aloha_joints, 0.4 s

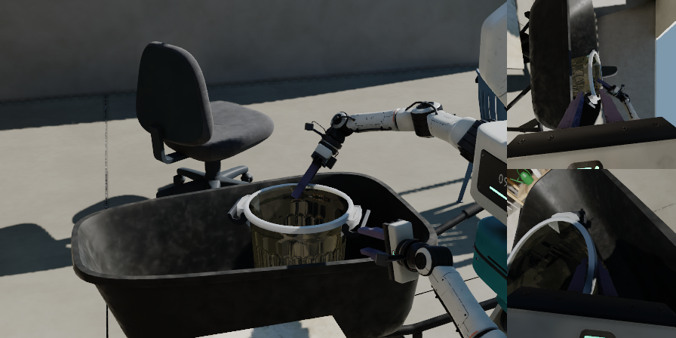R joints 129 101 -144 43 -41 65 -40, 331 -756 93, 62 16 -77, -35 -82 -45, 22. L joints 42 10 -76 112 -147 35 -76, 324 -257 191, 16 -95 -29, 8 -28 96, 40. Torso joints 290. Camera 965 1121 998, -24 -89 -38, -97 26 -1
[0.727, 0.177, -1.323, 1.948, -2.566, 0.612, -1.329, 0.31, 2.245, 1.763, -2.519, 0.756, -0.719, 1.128, -0.699, 0.17, 0.290]

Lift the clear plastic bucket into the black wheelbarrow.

[0.728, 0.180, -1.323, 1.951, -2.563, 0.610, -1.329, 0.31, 2.260, 1.744, -2.567, 0.732, -0.687, 1.131, -0.701, 0.00, 0.291]
